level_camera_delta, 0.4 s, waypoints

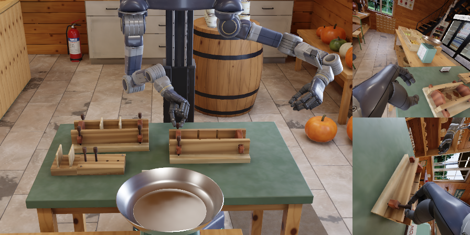R 12 795 1597, -8 76 -65, 99 -2 -15, 3, tips 15 32 125, 16 57 127, 7 44 66, -10 41 59, -22 40 54. L 454 683 1550, -78 62 -2, -3 -1 100, 31, tips 15 -24 125, 24 -69 125, 6 -70 125, -10 -40 66, -21 -40 59. Base. Camera 895, 0 43 90, 100 0 0

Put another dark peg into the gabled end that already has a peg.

R500498500500500500501t500499500i500501500m500500500r500500500l500500500 L500500500500500500501t500500500i500500500m501499500r500500500l500500500 B500500500
